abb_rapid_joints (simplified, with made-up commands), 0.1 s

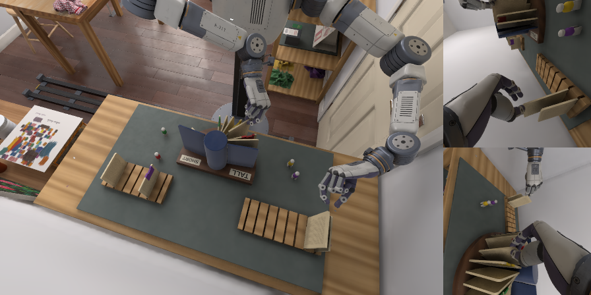R joints 111 3 -113 113 46 -67 68, 486 101 1063, 44 -24 -87, 62 78 10, 0, tips 15 38 124, 24 52 126, 7 54 125, -10 43 56, -22 42 51. L joints 65 64 -68 72 144 -43 -141, 691 386 1058, 86 -10 -50, 8 100 -6, 16, tips 15 -31 124, 24 -62 125, 6 -62 125, -10 -40 66, -21 -39 59. Torso joints 756. Base. Camera 910 128 1678, -43 -13 -89, -27 96 -1
T_ROB_R: MoveAbsJ [110.9,3.3,-112.7,113.4,46.1,-67.4,67.9], v10, fine, tool0;
T_ROB_R: g_MoveTo 0.0;
T_ROB_R: Set_thumb [15.2,38.4,123.7];
T_ROB_R: Set_index [24.0,52.5,125.7];
T_ROB_R: Set_middle [7.1,53.8,124.6];
T_ROB_R: Set_ring [-10.3,43.0,55.6];
T_ROB_R: Set_little [-21.9,41.5,51.0];
T_ROB_L: MoveAbsJ [64.6,64.5,-68.5,72.2,143.8,-42.5,-141.2], v10, fine, tool0;
T_ROB_L: g_MoveTo 16.3;
T_ROB_L: Set_thumb [15.3,-30.8,124.5];
T_ROB_L: Set_index [24.1,-62.0,125.5];
T_ROB_L: Set_middle [6.2,-62.2,125.3];
T_ROB_L: Set_ring [-9.6,-39.9,66.0];
T_ROB_L: Set_little [-21.0,-39.4,59.4];
Set_torso [756.1];
Set_base [0.0,0.0,0.0];

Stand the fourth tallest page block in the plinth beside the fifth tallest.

T_ROB_R: MoveAbsJ [109.7,2.7,-113.3,113.4,44.6,-68.0,69.2], v60, fine, tool0;
T_ROB_R: Set_thumb [18.6,55.3,116.9];
T_ROB_R: Set_index [21.7,42.4,122.0];
T_ROB_R: Set_middle [6.0,46.0,120.3];
T_ROB_R: Set_ring [-10.1,42.4,55.7];
T_ROB_R: Set_little [-21.4,41.5,51.0];
T_ROB_L: g_MoveTo 16.1;
T_ROB_L: Set_thumb [15.4,-30.8,124.5];
T_ROB_L: Set_ring [-9.7,-39.8,66.0];
T_ROB_L: Set_little [-20.7,-39.3,59.4];
